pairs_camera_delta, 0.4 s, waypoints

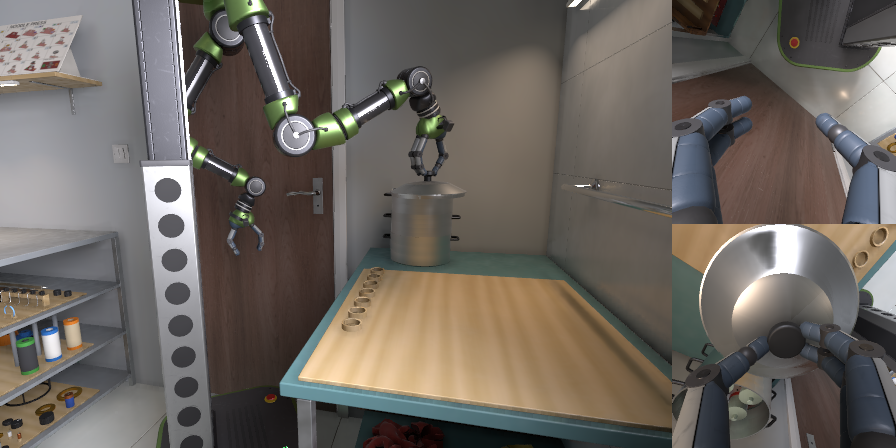R 255 -149 1032, -4 99 14, -90 2 -44, 27, tips 0 -21 144, 12 23 146, -12 22 146. L -328 93 1392, 15 96 22, -93 22 -30, 64, tips 0 41 145, 12 -40 146, -12 -40 146. Base. Camera 1163, -1 -98 -18

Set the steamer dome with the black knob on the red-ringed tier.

R: position x=+22 y=-67 z=+126 rotation rx=+0.0 ry=-16.4 rz=-2.6 grip=-14 thumb thumb_x=+0 thumb_y=+23 thumb_z=-10 index index_x=+0 index_y=-21 index_z=-7 middle middle_x=+0 middle_y=-19 middle_z=-7 | L: position x=+0 y=+0 z=+0 rotation rx=-0.1 ry=+0.0 rz=+0.0 grip=-1 thumb thumb_x=+0 thumb_y=-1 thumb_z=+0 index index_x=+0 index_y=+0 index_z=+0 middle middle_x=+0 middle_y=+0 middle_z=+0 | base forward=+0 left=+0 turn_left=+0.0
